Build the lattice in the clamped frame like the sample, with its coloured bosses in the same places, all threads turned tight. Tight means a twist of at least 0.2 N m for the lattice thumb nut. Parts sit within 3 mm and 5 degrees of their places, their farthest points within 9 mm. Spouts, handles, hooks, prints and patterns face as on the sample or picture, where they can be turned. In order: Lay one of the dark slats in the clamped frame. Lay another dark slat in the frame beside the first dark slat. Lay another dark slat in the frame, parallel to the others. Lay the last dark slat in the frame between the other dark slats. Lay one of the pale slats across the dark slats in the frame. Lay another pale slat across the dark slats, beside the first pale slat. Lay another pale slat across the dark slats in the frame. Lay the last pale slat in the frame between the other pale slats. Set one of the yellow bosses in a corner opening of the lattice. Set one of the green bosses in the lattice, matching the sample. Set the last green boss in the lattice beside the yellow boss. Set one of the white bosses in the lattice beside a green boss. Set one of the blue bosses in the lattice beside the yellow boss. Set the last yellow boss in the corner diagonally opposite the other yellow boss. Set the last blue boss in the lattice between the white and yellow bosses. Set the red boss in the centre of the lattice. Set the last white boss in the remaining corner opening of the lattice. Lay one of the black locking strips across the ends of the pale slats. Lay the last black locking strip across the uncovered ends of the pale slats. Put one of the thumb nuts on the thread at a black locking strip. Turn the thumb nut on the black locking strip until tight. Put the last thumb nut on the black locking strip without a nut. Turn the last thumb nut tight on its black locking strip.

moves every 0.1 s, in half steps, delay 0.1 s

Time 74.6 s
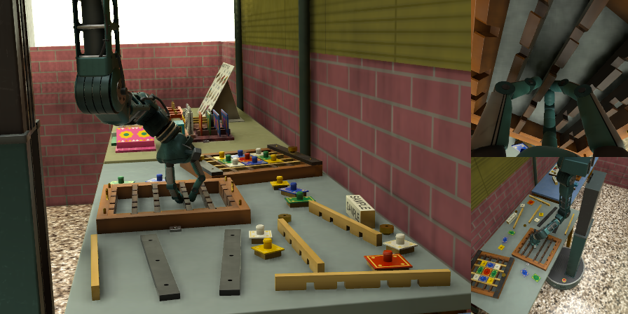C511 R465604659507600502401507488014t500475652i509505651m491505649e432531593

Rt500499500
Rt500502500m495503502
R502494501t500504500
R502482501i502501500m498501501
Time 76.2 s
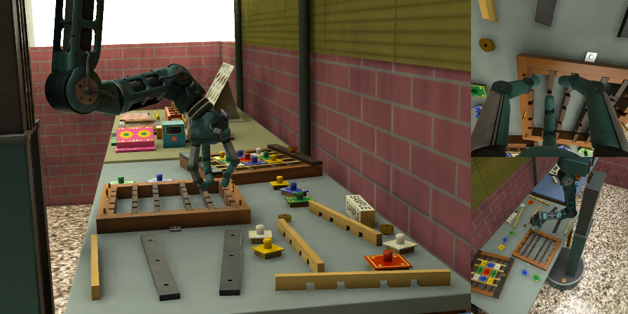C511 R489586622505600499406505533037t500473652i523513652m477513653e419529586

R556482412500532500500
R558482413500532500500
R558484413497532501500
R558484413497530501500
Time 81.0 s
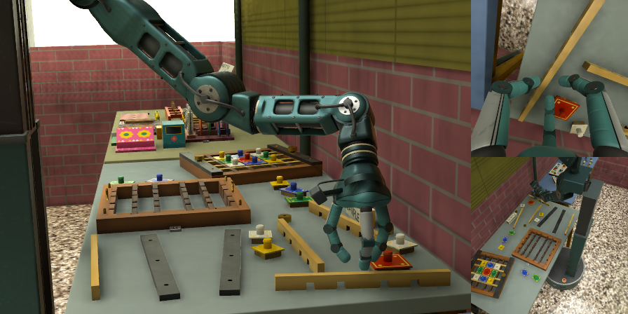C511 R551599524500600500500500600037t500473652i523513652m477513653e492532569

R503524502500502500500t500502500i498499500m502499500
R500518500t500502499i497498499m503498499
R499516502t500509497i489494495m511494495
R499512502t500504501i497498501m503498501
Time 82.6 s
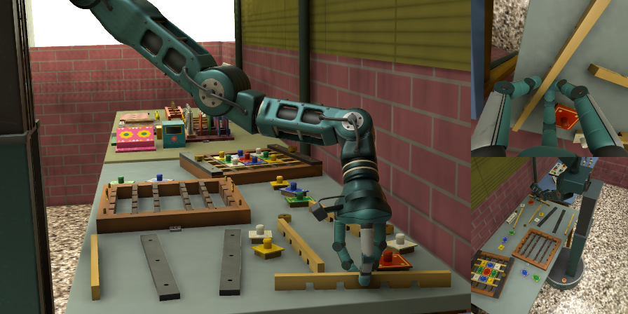C511 R552605524500600500501500600009t500476652i507504653m494503653e494530569

Rt500525487i472484475m529483474
Ri473484477m528484476
Rt500522489
hold
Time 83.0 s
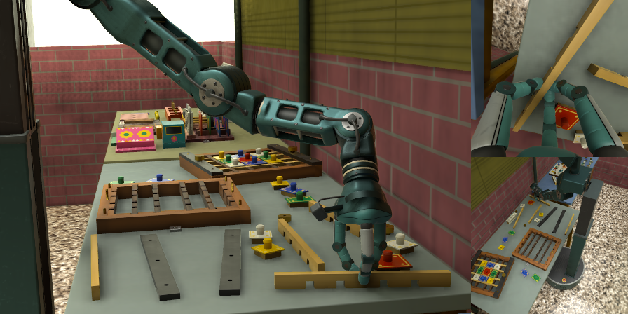C511 R552605524500600500501500600005t500479651i506503652m495503652e494530569

R502494501
R504482501503500499500
R505466503507502500500
R507450512513506499500
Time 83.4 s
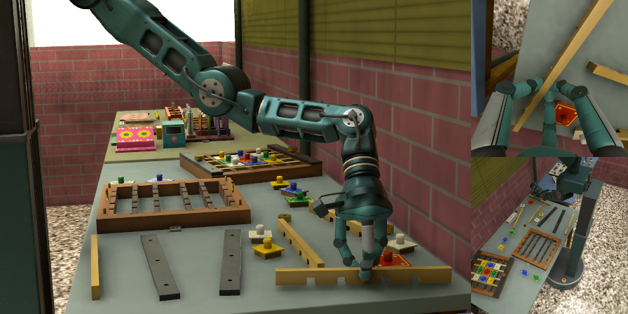C511 R552601524500600502501498600005t500479651i506503652m495503652e494530568

R506446523518514498500
R501456534521520497500
R494470542522526496500
R489486545521530494500
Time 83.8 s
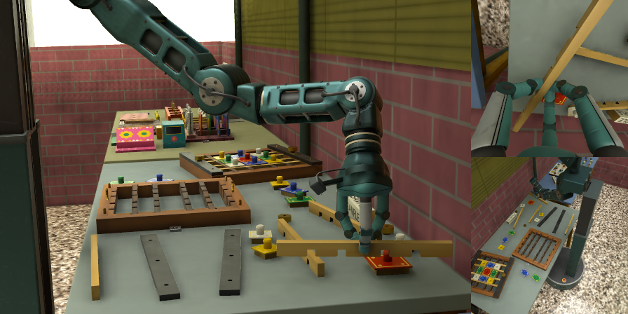C511 R553592532504599517515483597005t500479651i506503652m495503652e494530568

R488492547521530494500
R487496549522528493500
R487498549521528490500
R484502549521530490500
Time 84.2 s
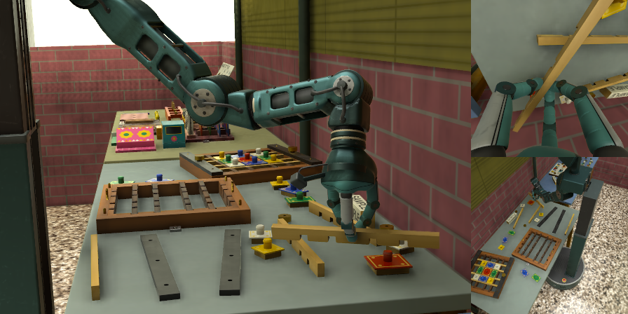C511 R550590543515594529535467588005t500479651i506503652m495503652e489537570

R484504549518530491500
R484504549518528488500
R484504549518528488500
R482504548518530488500
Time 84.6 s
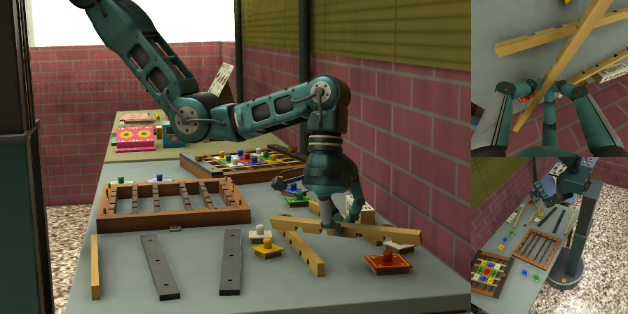C511 R547591554531588536549452573005t500479651i506503652m495503652e480545574

R478506550516530487500
R476506554514530486500
R474504557513530487500
R470504559512530486500
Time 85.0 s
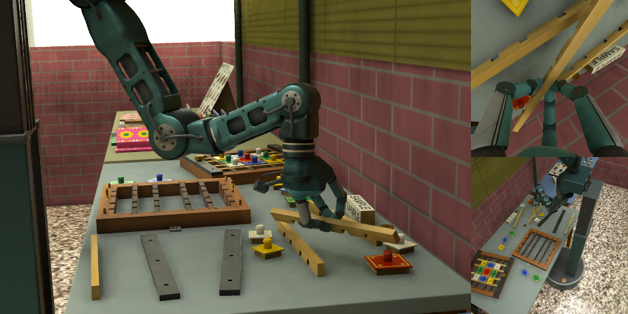C511 R543592565548580536559440554005t500479651i506503652m495503652e468554581

R468504563512532486500
R465502563512534489500
R458500566514534490500
R452498569513532492500
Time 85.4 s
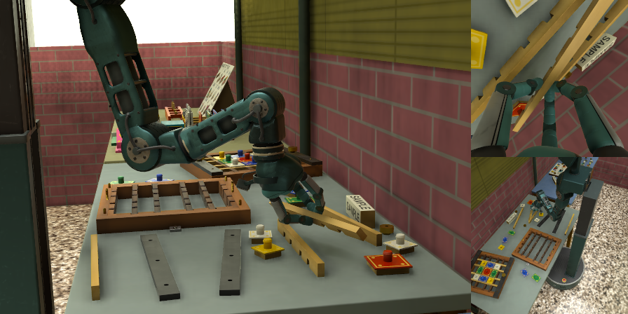C511 R535592579564572528564431533005t500479651i506503652m495503652e451560590

R448494574512532493500
R444490578512534496500
R439488577514534497500
R438486579514534497500
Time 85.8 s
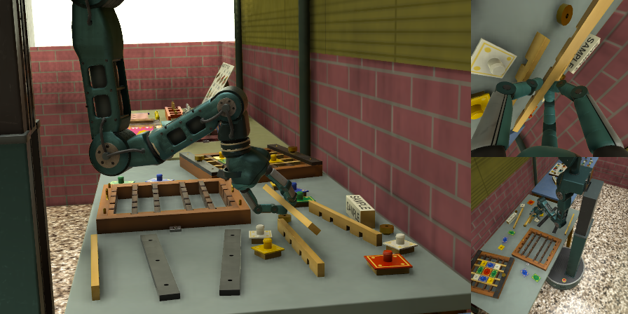C511 R523590596572568516567426509005t500479651i506503652m495503652e433563597

R438482579514534500500
R435478579517534504500
R435478577518534505500
R436478575518532505500
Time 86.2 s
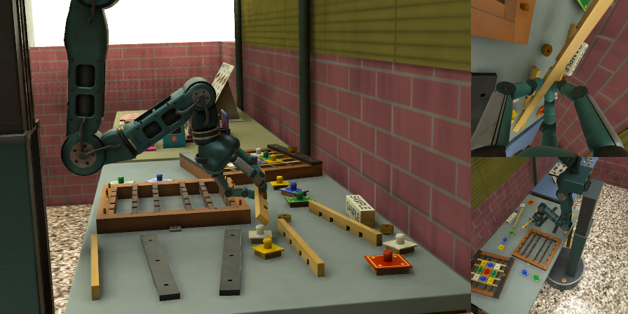C511 R508585613574568504567428483005t500479651i506503652m495503652e420561594

R437480573517530507500
R440482573518532509500
R443484571518532509500
R446486570518530509500
